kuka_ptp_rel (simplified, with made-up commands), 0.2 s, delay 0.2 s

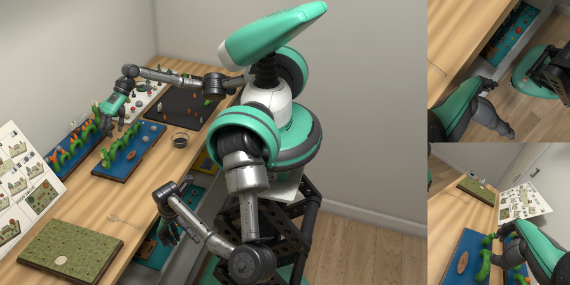R joints 61 13 -42 77 70 -77 -33, 553 43 151, 3 12 -99, 25 96 12, 35, tips 15 22 125, 23 72 126, 7 72 125, -10 40 65, -21 39 59. L joints -34 44 9 140 45 -95 13, 181 268 -28, -61 10 -78, -74 27 61, 96, tips 15 12 123, 21 -106 124, 4 -106 125, -13 -107 122, -28 -104 102. Torso joints 292. Base. Camera -190 1032 1035, 27 -74 -62, -94 -35 1

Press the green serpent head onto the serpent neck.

R: PTP_REL {A1 -6.18, A2 8.89, A3 3.80, A4 10.40, A5 -2.31, A6 0.74, A7 8.22}
R: GRIP(41.6)
L: PTP_REL {A1 0.06, A2 0.01, A3 -0.08, A4 0.03, A5 -0.04, A6 -0.04, A7 0.07}
